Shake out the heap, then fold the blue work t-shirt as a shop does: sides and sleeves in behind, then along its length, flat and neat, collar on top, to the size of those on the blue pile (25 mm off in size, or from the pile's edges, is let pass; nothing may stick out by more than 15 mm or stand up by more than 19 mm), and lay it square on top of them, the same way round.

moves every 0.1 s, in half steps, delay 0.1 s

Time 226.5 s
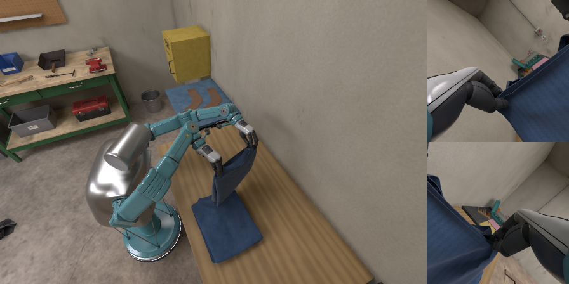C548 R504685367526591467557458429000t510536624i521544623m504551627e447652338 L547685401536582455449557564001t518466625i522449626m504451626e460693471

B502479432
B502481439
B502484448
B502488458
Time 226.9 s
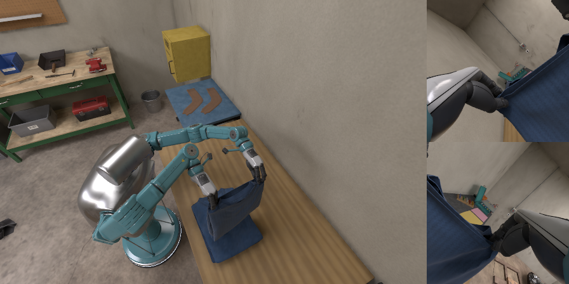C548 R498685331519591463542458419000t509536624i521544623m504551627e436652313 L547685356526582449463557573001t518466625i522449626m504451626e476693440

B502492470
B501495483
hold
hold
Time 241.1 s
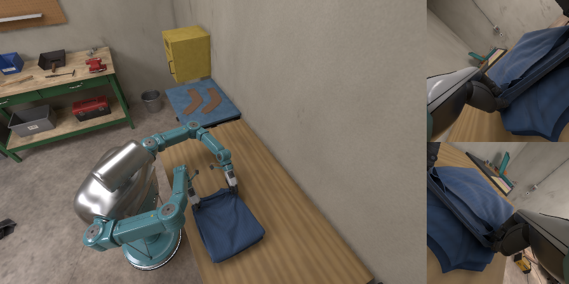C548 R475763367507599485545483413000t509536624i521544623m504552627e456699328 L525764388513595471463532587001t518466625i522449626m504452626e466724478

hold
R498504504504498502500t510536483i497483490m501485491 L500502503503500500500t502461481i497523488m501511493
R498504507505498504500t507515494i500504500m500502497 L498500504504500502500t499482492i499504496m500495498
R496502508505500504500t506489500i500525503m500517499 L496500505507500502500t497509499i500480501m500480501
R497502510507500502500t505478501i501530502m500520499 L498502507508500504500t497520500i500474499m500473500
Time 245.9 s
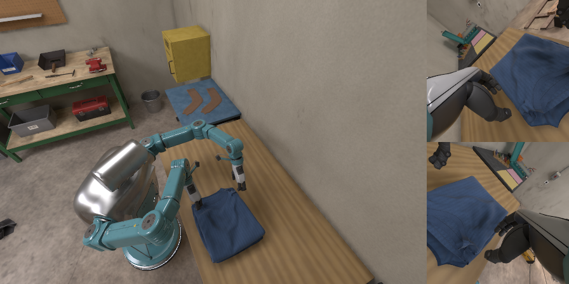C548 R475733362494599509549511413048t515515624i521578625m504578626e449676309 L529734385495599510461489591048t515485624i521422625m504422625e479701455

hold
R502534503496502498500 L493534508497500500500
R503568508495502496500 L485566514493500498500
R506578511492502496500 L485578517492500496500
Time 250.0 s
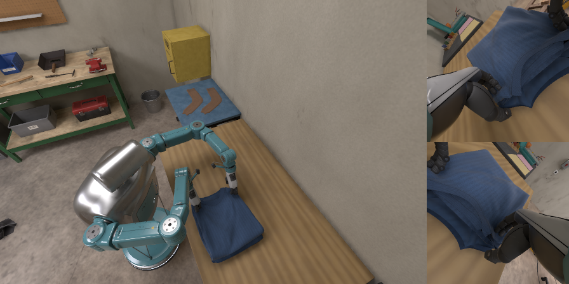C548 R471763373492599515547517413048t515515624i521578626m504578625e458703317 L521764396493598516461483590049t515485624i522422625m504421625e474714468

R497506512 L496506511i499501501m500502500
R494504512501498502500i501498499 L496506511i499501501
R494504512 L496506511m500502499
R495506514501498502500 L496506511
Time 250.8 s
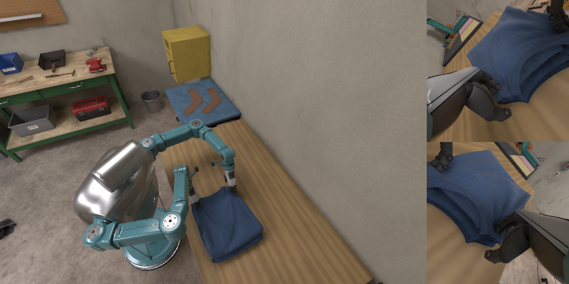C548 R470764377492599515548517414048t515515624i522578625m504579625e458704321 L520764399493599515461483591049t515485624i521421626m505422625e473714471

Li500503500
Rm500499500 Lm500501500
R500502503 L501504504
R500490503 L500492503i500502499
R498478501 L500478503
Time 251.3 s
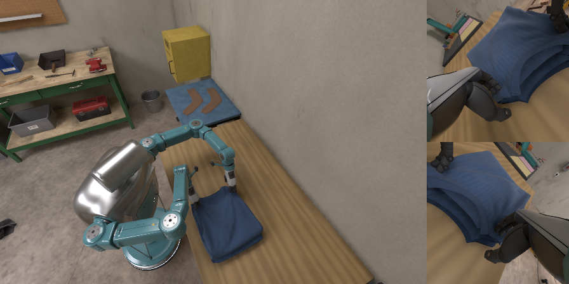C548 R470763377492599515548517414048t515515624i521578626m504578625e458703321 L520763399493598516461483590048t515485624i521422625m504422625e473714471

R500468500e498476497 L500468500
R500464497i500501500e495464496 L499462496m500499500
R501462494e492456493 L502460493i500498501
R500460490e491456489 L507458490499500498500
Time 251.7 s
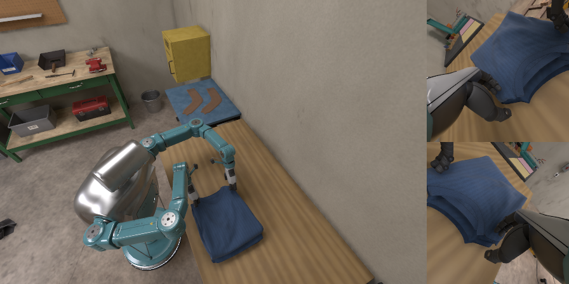C548 R470756376492598515549517414048t515515624i521578626m504578625e457696320 L520756399492598516461482590048t515485624i521423625m504422625e473711470

R501458479500502500500e490454480 L514458482499498498500
R506456468e487450467 L522458473
R507456454500502500500e487456454 L531454461499498498500
R509456443e483454448 L537454454497498500500e524474443
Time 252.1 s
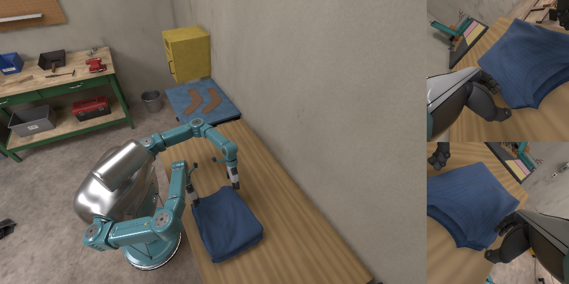C548 R470748371492598515548517414048t515515624i521578626m504578625e455689316 L523748395493599515460483590048t515485624i521422626m504422625e475708466

R513452432498502501500e470436442 L544454446497498500500
R513450425498502501500e455418441 L548450441
R512450417501502502500e453432435 L553450434499498498500
R515450418501502502500e461460429 L556452434498498497500
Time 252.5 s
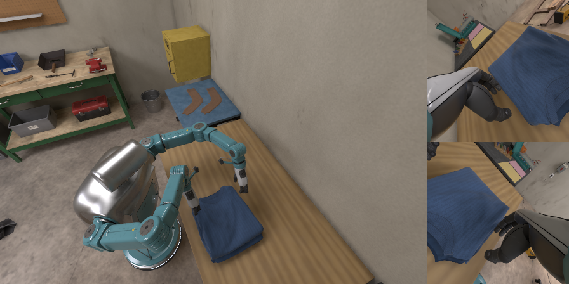C548 R473738357492599515547517413048t515515624i521578626m504578625e449676304 L533738383493599514459484590048t515485624i521422626m504422625e480702452

R509468445500502500500 L535470458
hold
hold
R501500502 L501502502
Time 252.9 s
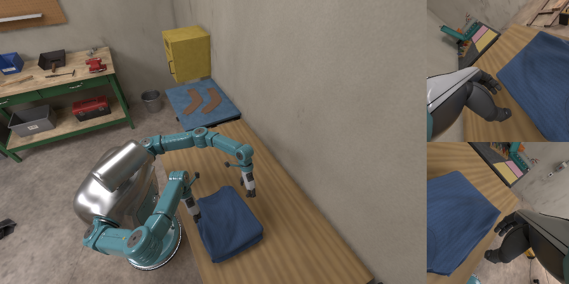C548 R474732348492598516546518413048t515515624i521578626m504578625e443670294 L539732376494599513458486590048t515485624i521422626m504422625e482698437

hold
R507500482496494498500
R517500454492482493500
R528502431489472489500
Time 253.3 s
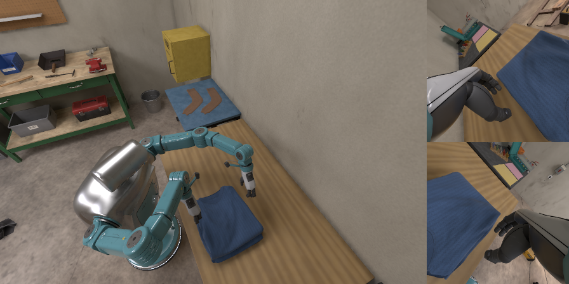C548 R476732343493599512551514415048t515515624i521578626m504578625e442671291 L539732376494599513458486590048t515485624i521422626m504422625e482698437

R529504422487468487500
R528506428487468487500
R525506430487470487500
R524506433487470487500e465508441
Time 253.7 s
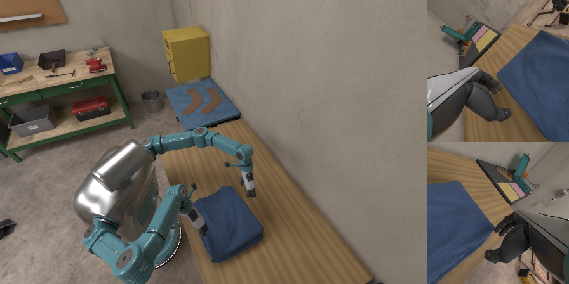C548 R482733327501600503570502428048t515515624i521578626m504578625e437673277 L539732376494599513458486590048t515485624i521422626m504422625e482698437

R524508433487470487500
R522508437487470487500
R520510441489470489500
R519510445490470487500
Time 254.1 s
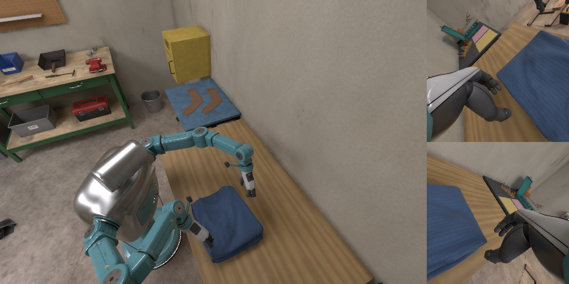C548 R487735315509600496582490444048t515515624i521578626m504578625e431675268 L539732375494599513458486590048t515485624i521422626m504422625e482698437

R518512448491470485500
R518514451494470482500
R515518451497472480500
R515520451499472478500e437546445
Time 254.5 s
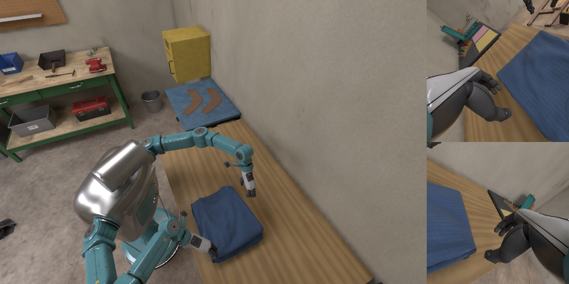C548 R492738303523597494591476466048t515515624i521578626m504578625e419685253 L539732376494599513458486590048t515485624i521422626m504422625e482698437

R515524453499472478500
R514526456499472478500
R513530457499472478500
R513534457499472478500
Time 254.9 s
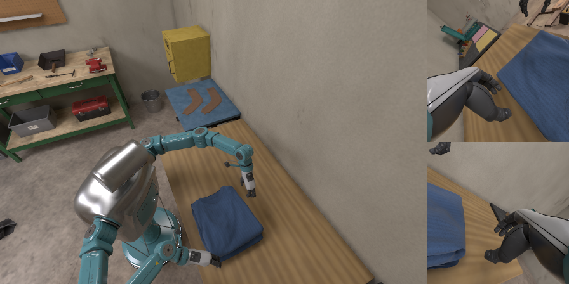C548 R495743294539592499591461486048t515515624i521578626m504578625e405696243 L539732375494599513458486590048t515485624i521422626m504422625e482699437

R511536459499472478500
R511538461499472478500
R510540464499472478500
R510542467499472478500
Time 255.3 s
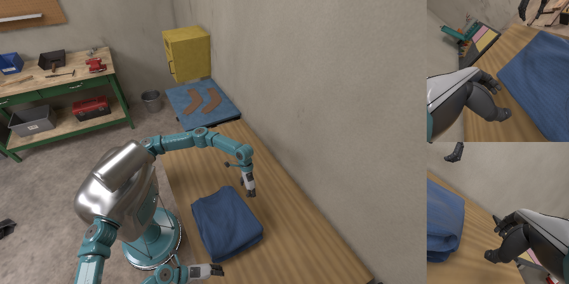C548 R498751286552585507585447505048t515515624i521578626m504578625e394707239 L539732375494599513458486590048t515485624i521422626m504422625e482699437

R508542468499470478500
R505536476498476484500
R500520487
hold
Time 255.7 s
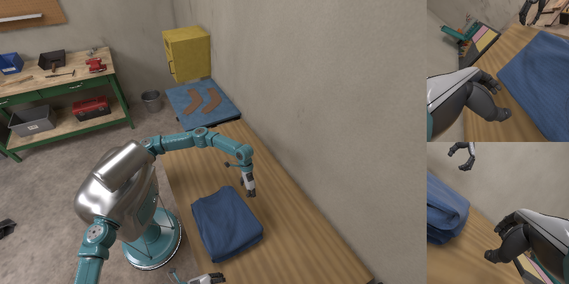C548 R499758281559579514577439519048t515515624i521578626m504578625e390714239 L539732375494599513458486590048t515485624i521422626m504422625e482699437

R501498502
hold
R501496504500502500500
R497478515500512507500 L497506502
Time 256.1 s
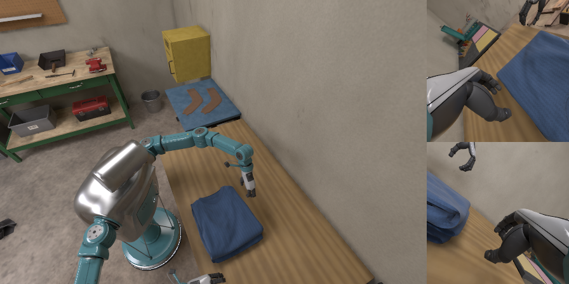C548 R499757281560579514577439518048t515515624i521578626m504578625e390714239 L539732375494599513458486590048t515485624i521422626m504422625e482699437

R492462529501522514500e520452503 L494512505501500502500
R486456538500528520500e530448507 L493516508
R486460541500530523500 L493516508
R484466545500530523500 L492516506
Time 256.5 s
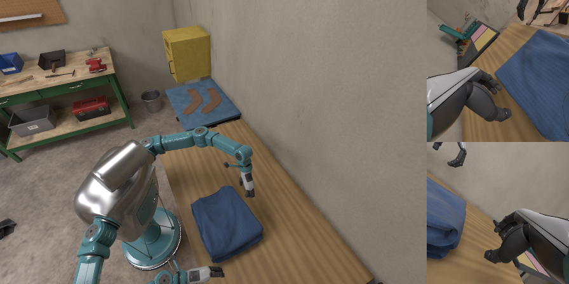C548 R497749288551586505586449502048t515515624i521578626m504578625e396704240 L538735377493599513458485590048t515485624i521422626m504422625e482700440

R485466547499530521500 L492514506502502499500
R485472549499530521500 L492514509
R485476552500530520500 L489514509501502502500
R487484555501530522500e582444551 L489516509
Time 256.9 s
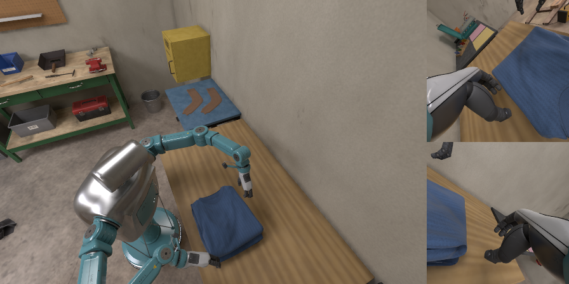C548 R493743298537593495591462483048t515515624i521578626m504578625e410694246 L536738378494599514459484590048t515485624i521422626m504422625e482702443

R486492557503530520500e580446557 L490516510
R484496561505530519500e577454564 L490514510
R483500566508530517500e575464571 L489516511
R483500573511530517500e571468576 L489512511501502502500
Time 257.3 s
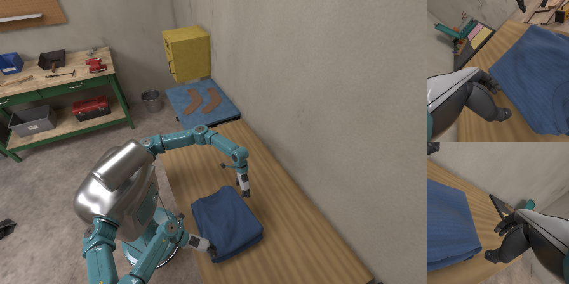C548 R489742311523597492589476462048t515515624i521578626m504578625e427684259 L534742380493599514460484590048t515485624i521422626m504422625e482703447

R480500579511530517500e568474582 L485512514
R479502581511530517500e563484582 L485514514
R479504584511530517500e557488584 L485514514
R479506584511530517500e551494587 L485514514
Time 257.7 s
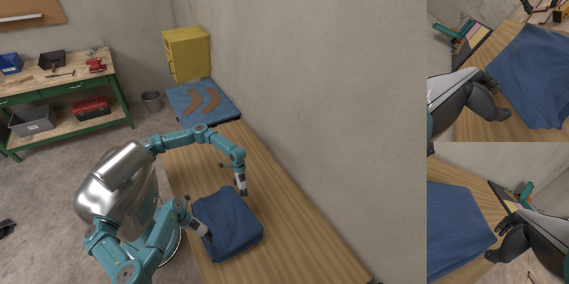C548 R484743328509600497580491441048t515515624i521578626m504578625e440680276 L530745383493599515460483590048t515485624i521422626m504422625e481705452

R478504583512528516500e543498585 L485512514503502500500
R480506579512528516500 L487516513
R482508575512528516500 L489516511
R481512570510526513500 L489518511
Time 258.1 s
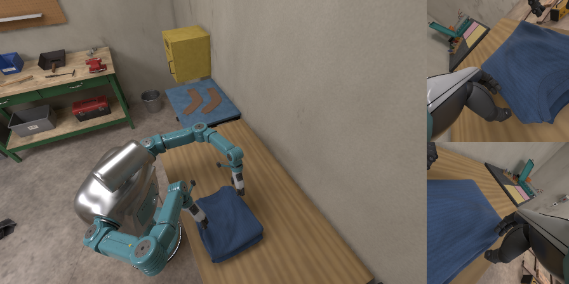C548 R479744345498600504566505425048t515515624i521578626m504578625e448680293 L528748386493598516461482590048t515485624i521422626m504422625e480707456

R481516567509522511500 L489520511
R481524567509518508500 L487522510
R483532566508516504500 L487522510
R486540557508516504500 L489524509
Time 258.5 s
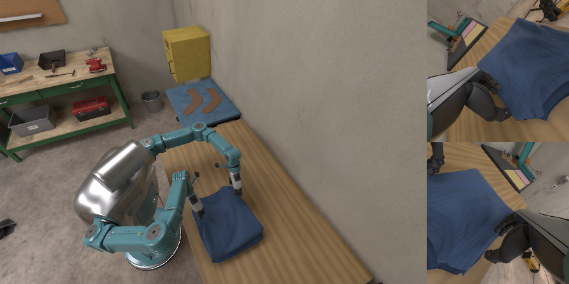C548 R475749360493599511554513417048t515515624i521578626m504578625e453684306 L525752388493598516461482590048t515485624i521422626m504422625e479709459

R489540541506514505500e519548531 L492526506
R494536522505510504500 L497526502
R498532507 L500524500
R498530501 L500526500
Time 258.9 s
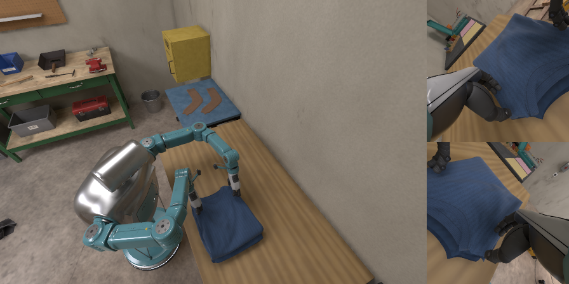C548 R474756366491598515547517413048t515515624i521578626m504578625e456691310 L524757389493598516461482590048t515485624i521422626m504422625e478711461

R498528501e507530500 L500526500
R500526500e508536497 L500526500
R500524500e506532498 L500524500
R500514500 L498514501
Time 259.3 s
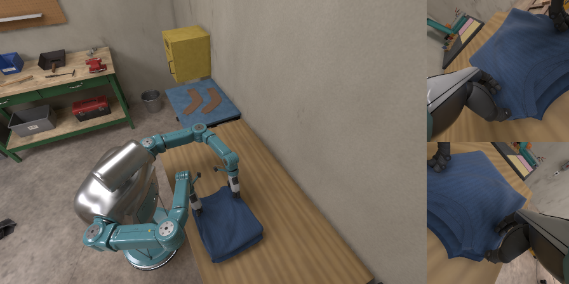C548 R474762366491598515547517414048t515515624i521578626m504578625e457698310 L524763389493598516461482590048t515485624i521422626m504422625e478714461

L498506501
L500502500
hold
Ri499500500m500501500 Li500500499
R500502500 L500502500
R500504503501500502500 L500504503
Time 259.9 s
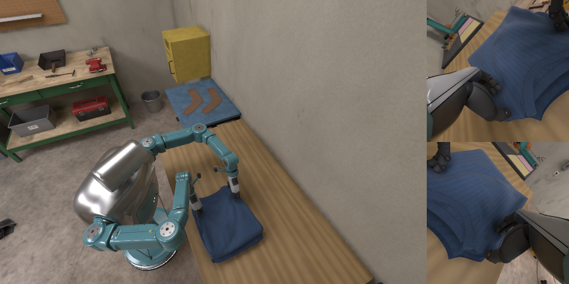C548 R474763366492599515547517414048t515515624i521578626m504578625e457699310 L524763389493598516461482590048t515485624i521422625m504422625e478714461

L498504504501500502500
R499504506 L499504506
R498504507503500500500 L499502506m501500500
R498504507i501500500 L499502508503500500500i500501501
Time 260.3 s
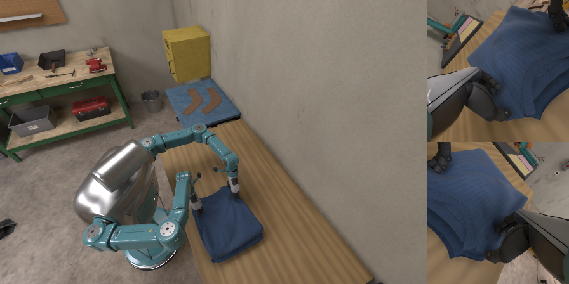C548 R474763367491598516547518414049t515515624i520579626m504579625e457699311 L524764390492598517461482590049t515485624i521421625m504421625e477714462

R497504510 L499502508i500502501
R496504511502500503500i501498500 L499504508
R497504512m500499500 L499504511
R497506512i500496500 L499504511i500503500m499501500
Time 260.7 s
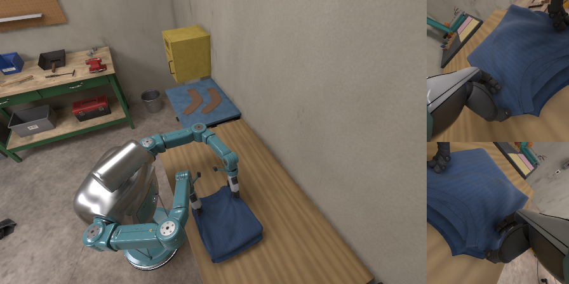C548 R473763368491598516547519414050t515515624i521581626m504579625e457700312 L523764391492598517461481590049t515485624i521420626m505421625e477714463

R495506514i500496499 L497504512503500500500
R497504515i500495499 L497504512504500502500
R497504515504500502500 L498502514i500503499
R495504516 L498504514
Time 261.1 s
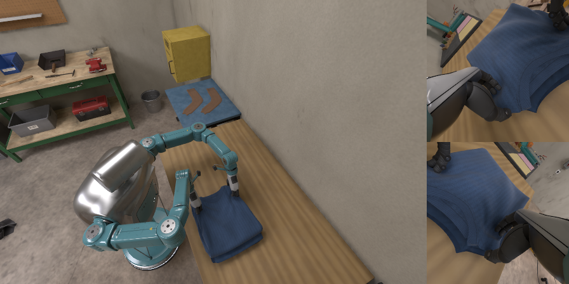C548 R473763370491598516547519414049t515515624i521579625m504579625e458700314 L523764393492598518461480590049t515485624i521421626m504422625e477714464

R495504516i500496500 L498504514e496492508
R495504519m500499500 L497502515
R495504516i500495501 L498502514
hold
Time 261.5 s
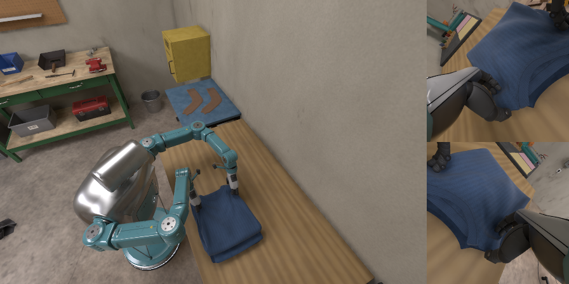C548 R472763373491598517547519414048t515515624i521579625m504578625e458700316 L522764396492598519461480590048t515485624i521423625m504422625e476713465

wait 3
Li500501501
R499506506 L500504503i500500501
R498506507i500496499 L498504504
R496506508504498502500 L498506507m501500500
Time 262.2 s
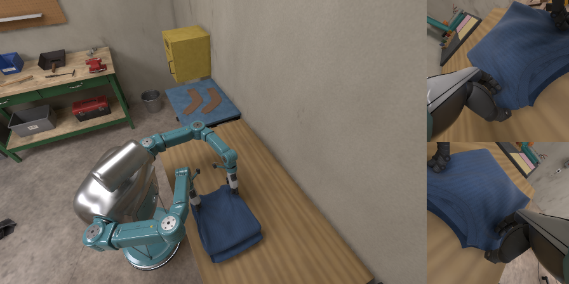C548 R472763373491598517546519414048t515515624i521578626m504578625e458700317 L522764396492598518461480590048t515485624i521422626m504422625e475713466

R496506511 L498506507
R496506511 L499508508
R496506511501498502500i501497500 L497508510
R496506511 L496508511i500503499
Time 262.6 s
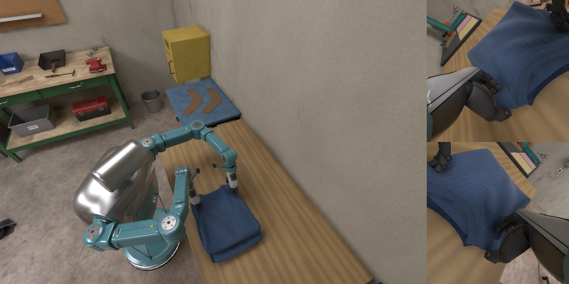C548 R471763374491598518547520414048t515515624i521578625m504578625e458700317 L522764397492598518461480590049t515485624i521420626m505422625e475713467

R496506511 L495508514m499500500
R495506514i500497500 L495508514504500502500i500504499
R494508515502498503500 L495508514i500504500
R494508512 L495506514i500504500
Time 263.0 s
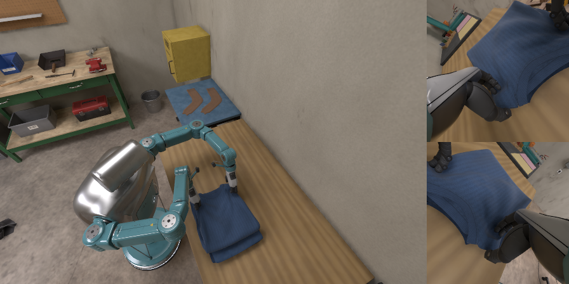C548 R471763376490598517547520414048t515515624i521578625m504578625e457700319 L521764399492598519461480590049t515485624i521420625m504421625e474713469

Ri500497500 Li500505500
R498508507503498500500
hold
Lm500501501
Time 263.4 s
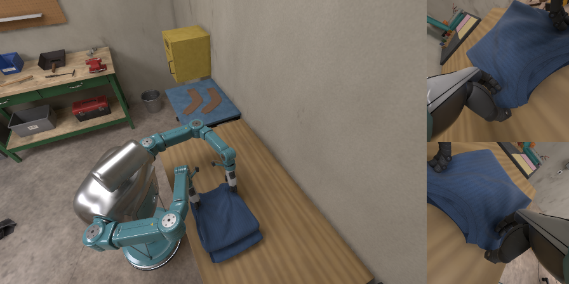C548 R470763376491598517548519415048t515515624i521579625m504578625e457700320 L521764400492598519461480590048t515485624i521422625m504422625e473713469

hold
Ri500496500m499500500
hold
hold
Li500503500
Lm500500499
Rm501500500
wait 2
R496494505i500495500 L500494503
R498480504 L500480503
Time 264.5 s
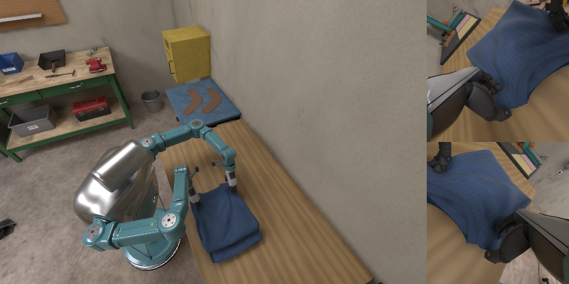C548 R470763376491598517548519415048t515515624i521579625m504578625e457700320 L521764400492598519461479590048t515485624i521422625m504422625e473713469

R501468502 L500468500
R502462499i500500499 L500460497
R502460493504502502500i500503500 L502458493503500500500i500498500
R507460487505504504500i500504500e494466479 L506458488505500504500i500497500
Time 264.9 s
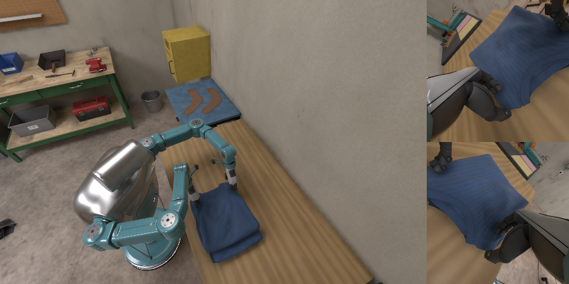C548 R470756377490598518548521415046t515515624i521574625m504578625e457697318 L521757400491598520461479590047t515485624i521425625m504422625e474710468

R513456477508506504500e490452470 L512456476508500504500
R518454468509508505500e489460460 L518454464508500504500
R523452457509508505500e487460450 L523450452510500503500
R528452448509508505500e480448447 L529450442511500504500
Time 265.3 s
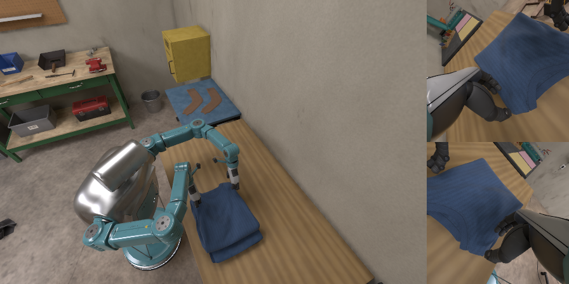C548 R472748373488596524544526414048t515515624i521578625m504578625e455690313 L523749396489596524462474589048t515485624i521422625m504422625e477706461

R535448440509508505500e472446441 L534448436511500504500
R535448440508508504500 L534448436510500503500
R522470460 L523470457
R507488487
